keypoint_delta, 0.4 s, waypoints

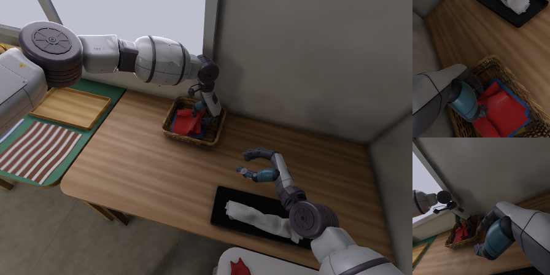R 168 577 315, -75 52 42, 49 0 87, 37, tips 21 29 153, 30 86 155, 6 87 154. L 17 708 610, -45 88 14, -84 -47 27, 32, tips 21 -32 153, 30 -84 154, 6 -84 154. Base. Camera 777, 6 81 58, 100 -7 0

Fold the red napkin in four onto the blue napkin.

R500500500503500504498500496t500500500i500500500m500500500 L507497500495498499502502497t500501500i500500500m500499500 B500500500
